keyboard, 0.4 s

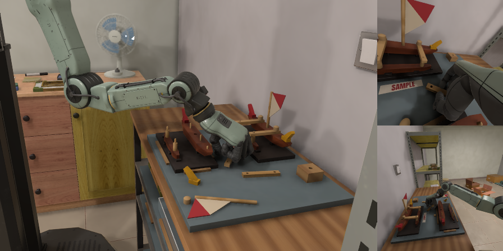R 143 432 851, 12 97 21, 91 -2 -42, 2, tips 22 40 128, 24 70 131, 8 52 84, -14 48 74. Camera 1293, 1 36 93, 100 -3 0

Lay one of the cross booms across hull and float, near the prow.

> a10 r51 w37 i1 e11 l1 x2 thumb 1 2 -2 index 0 -2 -1 middle 0 0 -5 ring 0 1 -4
